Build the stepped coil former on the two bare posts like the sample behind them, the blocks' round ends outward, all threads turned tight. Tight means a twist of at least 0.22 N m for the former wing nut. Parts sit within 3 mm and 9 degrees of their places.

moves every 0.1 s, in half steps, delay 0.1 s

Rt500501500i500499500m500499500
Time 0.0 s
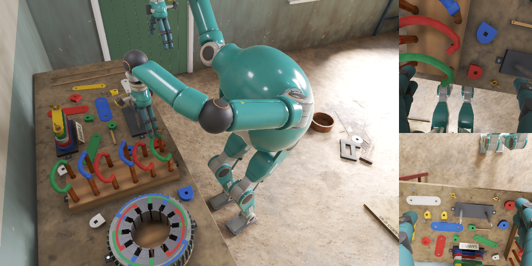C544 R465626517500600500553500415126t500425646i512574647m488574647e498591581 L459665437500600500447500585126t500575645i512426647m488426647e517619392

Rt500509500i500491500m500491500 L507498496
Rt500512500i500488500m500488500 L519496489
Rt500511500i500489500m500489500 L540492477
Rt500508499i500490499m500490499 L566488465
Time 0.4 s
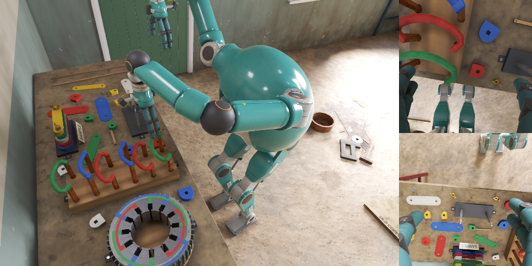C544 R465626517500600500553500415109t500436646i512562647m488562647e498591581 L463664434500600500447500585126t500575645i512426647m488426647e520619388

Rt500506500i500489500m500489500 L587484453
Rt500506500i500489500m500489500 L601480446
Rt500506500i500488500m500488500 L608478441
Rt500507500i500489500m500489500 L609478440
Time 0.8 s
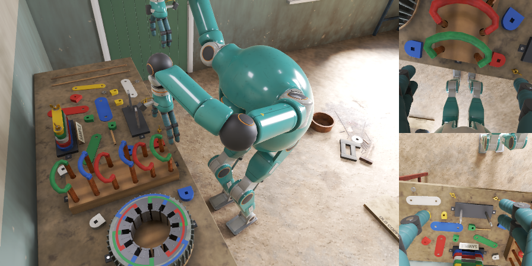C544 R465626517500600500553500415088t500444646i512549647m488549647e498591581 L483660423499600500447500585126t500575645i512426647m488426647e535617371

Rt500508500i500490500m500490500 L608480441e597488436
Rt500508500i500495500m500495500 L608478441
Rt500509500i500496500m500496500 L608478441
Rt500509500 L608480441
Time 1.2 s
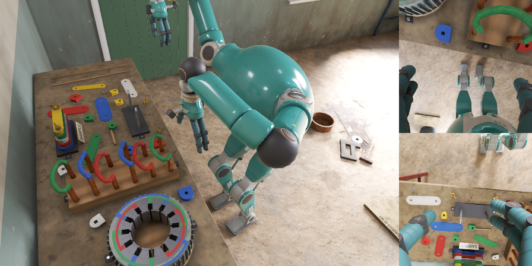C544 R465626517500600500553500415070t500453646i512540647m488540647e498591581 L507656410499600500447500585126t500575645i512426647m488426647e557615358

Rt500502500i500495500m500495500 L608478441
Rt500514498i500486498m500486498 L608478441
Rt500505499i500497499m500497499 L609478440
Rt500501500i500504500m500504500 L608478441
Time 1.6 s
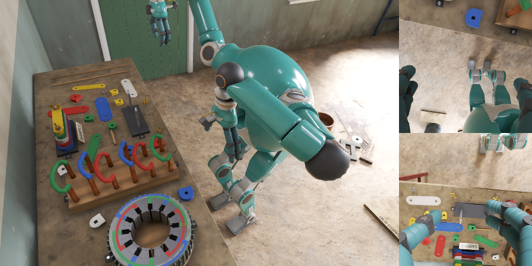C544 R465626517500600500553500415050t500464645i512531646m488531646e498591581 L530651398499600500447500585126t500575645i512426647m488426647e585616353

L609478440
L608478441
L601480446
Rt500499500 L593482451e612514544
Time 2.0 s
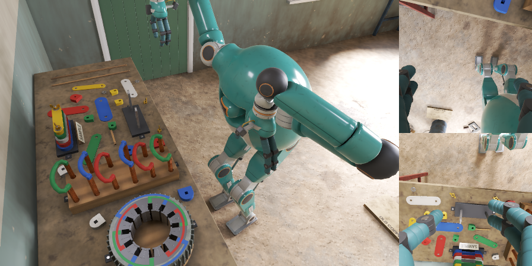C544 R466626517500600500553500415061t500461646i512538647m488538647e498591581 L553647385500600500447500585126t500575645i512426647m488426647e616618359

L569486463
L544492475
L521496485
L508498494
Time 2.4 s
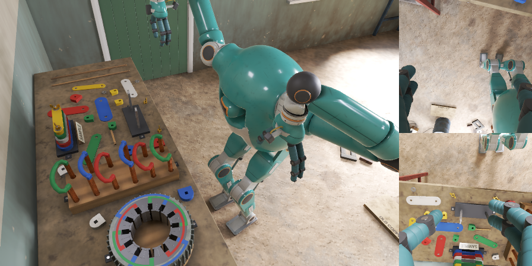C544 R465626517500600500553500415062t500460646i512539647m488539647e498590581 L564645379500600500447500585126t500575645i512426647m488426647e629620365

hold
hold
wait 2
R498500501500498500500
R494500502497494499500
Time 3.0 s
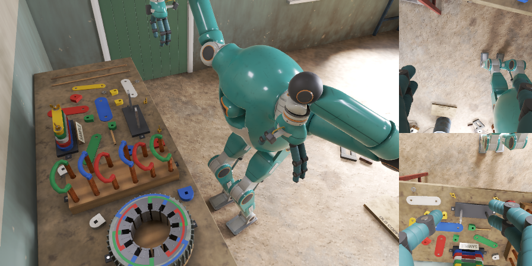C544 R465626517500600500554500416062t500460646i512539647m488539647e498591581 L564645379500600500447500585126t500575645i512426647m488426647e629620365

R491502504494490499500e493512507
R486504505494486499500e494514509
R485504506492482498500e491516511
R482504505490478500500e486520515
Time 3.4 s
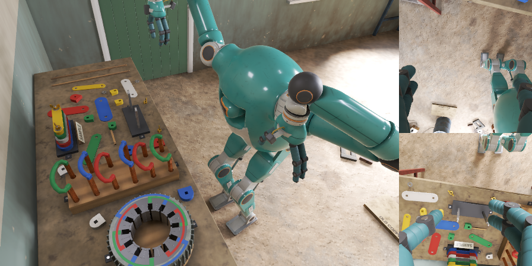C544 R463626518501600495562495422062t500460646i512539647m488539647e496594583 L564645379500600500447500585126t500575645i512426647m488426647e628621364

R477506506488474501500e481524515
R473510506487470499500e479528515
R470512506486466500500e476532514
R468514503486462500500e472534512
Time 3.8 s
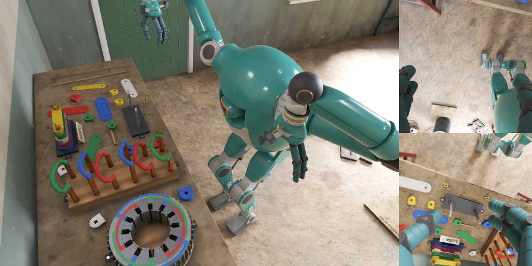C544 R457628519504599486577488438062t500460646i512539647m488539647e491600586 L564645379500600500447500585126t500575645i512426647m488426647e628621364

R466516499484458501500e468536510
R464520498483456504500e465540509
R464524493483452507500e461542507
R462526490483448507500e458544502
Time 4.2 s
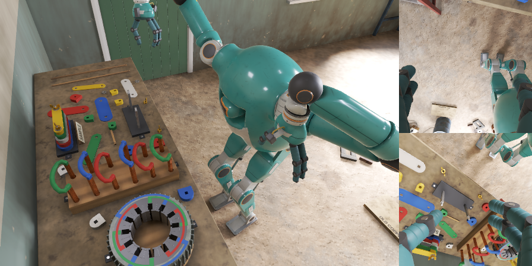C544 R450633518508597476594485468062t500460646i512539647m488539647e484608588 L564645379500600500447500585126t500575645i512426647m488426647e629620364

R462528483481444508500e456544496
R461532475482440510500e453548491
R463532470481438511500e453544484
R464536464482436512500e454542478
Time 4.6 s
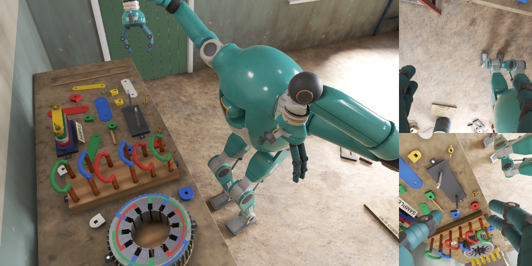C544 R442639513514593467599489513062t500460646i512539647m488539647e474618586 L564645379500600500447500585126t500575645i512426647m488426647e628621364

R468536456481434515500e450540473
R471534447481432518500e449536464
R472538441484430518500e449534457
R478536435483428521500e453524452
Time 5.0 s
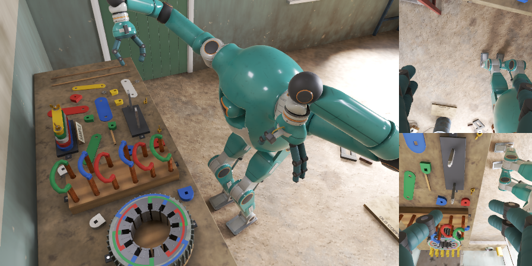C544 R435647502521591464580505560062t500460646i512539647m488539647e462626578 L564645379500600500447500585126t500575645i512426647m488426647e628621364

R484534431483428521500e455524448
R489534427484426523500e455520441
R492532424485424525500e460514438
R498528422485424525500e466504436
